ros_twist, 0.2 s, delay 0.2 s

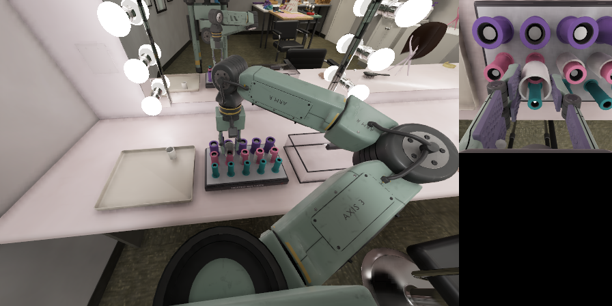R 611 -46 138, 0 0 -100, 0 -100 0, 36. Base. Head -6 49. Camera 234 -8 534, 66 -7 -75, -10 -100 0

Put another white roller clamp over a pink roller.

twist: {linear: {x: 0.001, y: 0.000, z: -0.033}, angular: {x: 0.00, y: 0.00, z: 0.00}}
gripper: {position: 0.032}
cmd_vel: {linear: {x: 0.000, y: 0.000}, angular: {z: 0.00}}
head: {pan: 0.00, tilt: 0.00}
